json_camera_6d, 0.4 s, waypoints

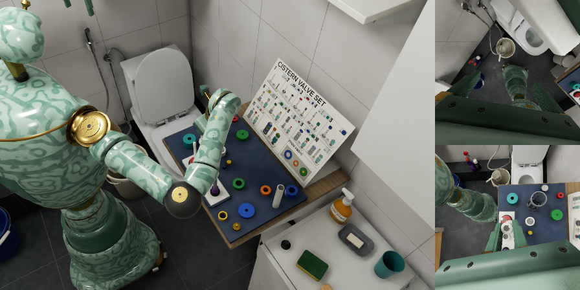R -47 -56 1142, -32 27 91, 73 -54 42, 21. L -534 -529 1320, -1 61 79, 87 40 -30, 110. Base. Camera 1115, 1 -61 -79
{"right": {"position": [-0.047, -0.056, 1.142], "rotation": [-0.606, -0.795, 0.021, 0.727, -0.543, 0.421], "gripper": 0.021}, "left": {"position": [-0.534, -0.529, 1.320], "rotation": [0.501, -0.683, 0.532, 0.866, 0.399, -0.302], "gripper": 0.110}, "base": [0.000, 0.000, 0.000]}

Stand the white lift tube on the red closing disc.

{"right": {"position": [-0.082, -0.061, 1.145], "rotation": [-0.668, -0.743, -0.033, 0.643, -0.599, 0.478], "gripper": 0.015}, "left": {"position": [-0.534, -0.529, 1.320], "rotation": [0.501, -0.683, 0.531, 0.866, 0.399, -0.303], "gripper": 0.110}, "base": [0.000, 0.000, 0.000]}
